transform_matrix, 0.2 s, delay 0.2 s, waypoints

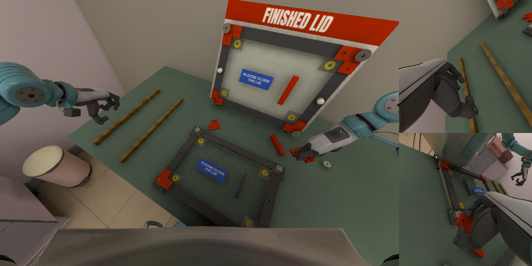R 346 -354 88, -1 -1 -100, -18 98 -1, 14, tips 18 26 107, 18 66 108, 6 44 63. L 493 321 138, 1 0 -100, -95 31 -1, 22, tips 17 -22 106, 17 -73 108, 6 -44 74. Base. Head 0 55. Camera 160 0 501, 57 0 -82, 0 -100 0
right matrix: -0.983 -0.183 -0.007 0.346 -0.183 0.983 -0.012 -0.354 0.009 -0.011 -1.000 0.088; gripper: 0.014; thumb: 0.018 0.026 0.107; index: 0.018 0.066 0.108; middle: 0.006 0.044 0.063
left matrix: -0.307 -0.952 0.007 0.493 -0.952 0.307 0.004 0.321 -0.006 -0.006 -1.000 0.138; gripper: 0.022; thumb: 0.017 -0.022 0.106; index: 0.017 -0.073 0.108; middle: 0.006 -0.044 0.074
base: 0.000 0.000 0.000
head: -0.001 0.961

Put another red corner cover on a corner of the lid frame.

right matrix: -0.918 -0.397 -0.001 0.386 -0.397 0.918 0.002 -0.274 0.000 0.003 -1.000 0.088; gripper: 0.000; thumb: 0.017 0.033 0.104; index: 0.019 0.056 0.104
left matrix: -0.307 -0.952 0.006 0.494 -0.952 0.307 -0.003 0.320 0.001 -0.007 -1.000 0.138; thumb: 0.016 -0.020 0.106; index: 0.017 -0.072 0.108; middle: 0.006 -0.044 0.073
head: 0.001 0.961
